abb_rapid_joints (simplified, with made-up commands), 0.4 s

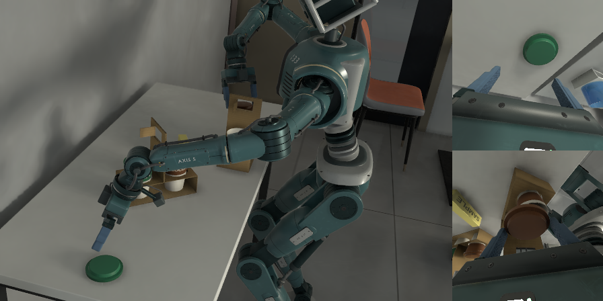R joints 111 48 -114 129 -59 58 124, 284 -87 163, -28 38 -88, -83 -56 2, 89. L joints 99 78 -115 67 95 -53 -2, 491 639 92, 37 13 -92, -17 98 8, 107. Torso joints 334. Base. Camera 75 1613 900, 13 -87 -48, -98 -19 9
T_ROB_R: MoveAbsJ [111.2,47.7,-114.0,129.1,-59.3,58.0,124.0], v10, fine, tool0;
T_ROB_R: g_MoveTo 88.9;
T_ROB_L: MoveAbsJ [99.3,77.9,-115.4,66.7,94.9,-52.8,-2.4], v10, fine, tool0;
T_ROB_L: g_MoveTo 107.3;
Set_torso [333.7];
Set_base [0.0,0.0,0.0];

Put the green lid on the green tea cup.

T_ROB_R: MoveAbsJ [110.8,47.4,-114.9,132.4,-61.1,55.3,127.1], v60, fine, tool0;
T_ROB_R: g_MoveTo 88.2;
T_ROB_L: MoveAbsJ [94.7,75.6,-120.2,60.8,104.4,-43.8,0.6], v150, fine, tool0;
